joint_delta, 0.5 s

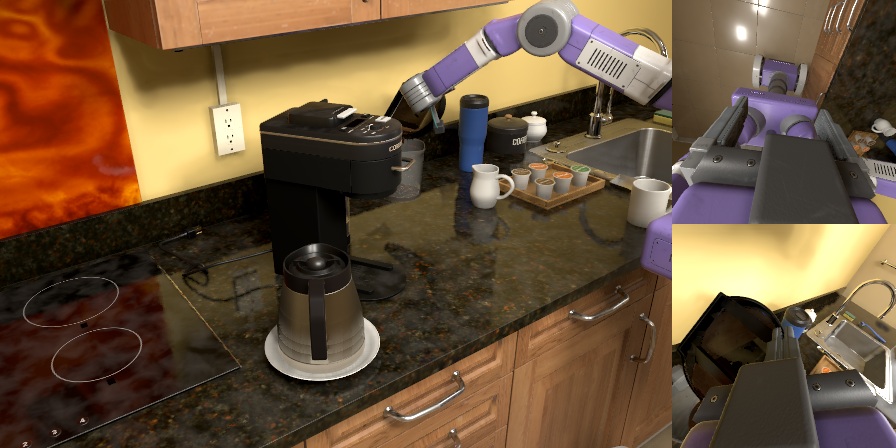R joints 54 40 -17 70 94 -71 -85, 83 -805 286, -78 -59 -19, -60 63 50, 3. L joints -50 11 -2 90 -13 94 48, 297 -6 481, 0 0 -100, 0 -100 0, 94. Torso joints 366. Camera 1112 326 664, -48 -76 -44, -84 55 -4

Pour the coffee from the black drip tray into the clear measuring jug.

R447553443517383437509497
